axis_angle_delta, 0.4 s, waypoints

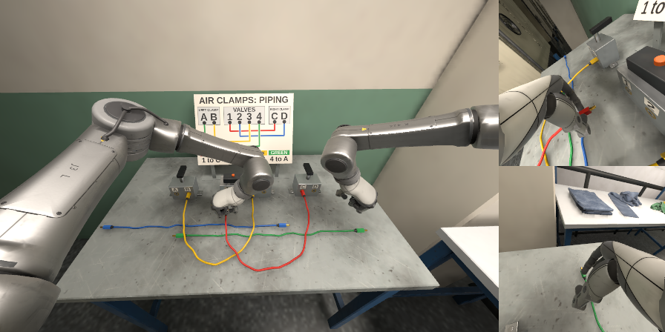R 521 -353 113, 34 -8 -94, -59 -80 -14, 14, tips 16 29 122, 18 72 124, 7 47 80, -11 44 71. L 533 73 43, 6 1 -100, 6 -100 0, 0, tips 18 -39 121, 19 -62 122, 7 -48 67, -11 -46 60. Base. Camera 142 -4 579, 78 -2 -63, -2 -100 0

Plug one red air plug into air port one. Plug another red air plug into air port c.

right position: 0.0 0.0 0.0; gripper: 1.4; thumb: 0.0 0.0 0.0; index: 0.0 0.0 -0.1; middle: 0.0 0.0 0.0; ring: 0.0 0.0 0.0
left position: 2.8 0.2 -0.7; rotation: 0.06 -0.73 -0.68 2.0; thumb: 0.2 -2.5 -1.3; index: 0.5 2.3 -1.5; middle: 0.0 0.0 0.0; ring: 0.0 0.0 0.0
base: 0.0 0.0 0.0
